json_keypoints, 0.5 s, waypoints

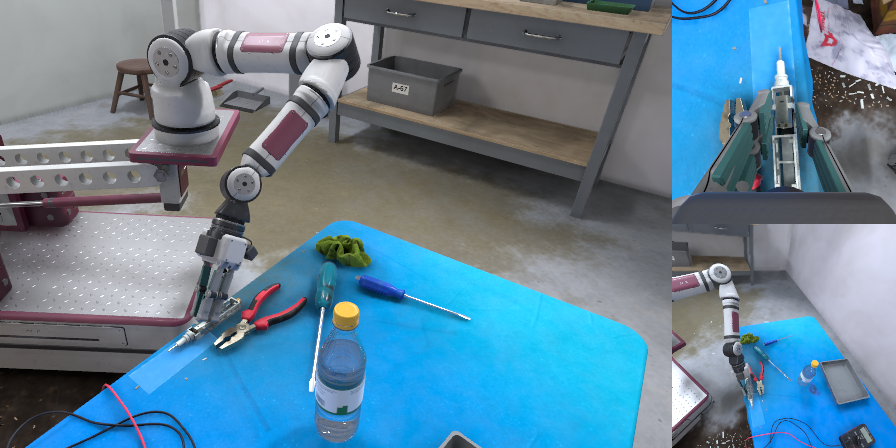R 512 -508 40, -22 -58 -79, -76 61 -23, 23. Camera 726 -1225 680, 3 85 -52, 100 0 6
{"arm": {"points": [538.5, -439.0, 134.2, 528.4, -521.3, 44.8, 495.7, -494.9, 34.7]}}

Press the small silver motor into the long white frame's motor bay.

{"arm": {"points": [539.6, -438.9, 143.7, 528.4, -520.9, 54.2, 495.7, -494.5, 44.5]}}
